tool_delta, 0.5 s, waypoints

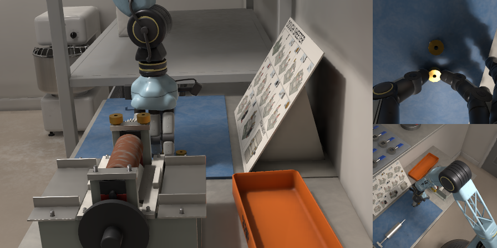R -82 470 1115, 0 100 1, -3 1 -100, 17, tips 0 -22 175, 30 94 176, 0 18 178, -30 95 176. Camera 503, -1 35 94, 100 4 0

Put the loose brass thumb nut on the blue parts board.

R500500500500501500504t500497500i500501500m500502500r500500500
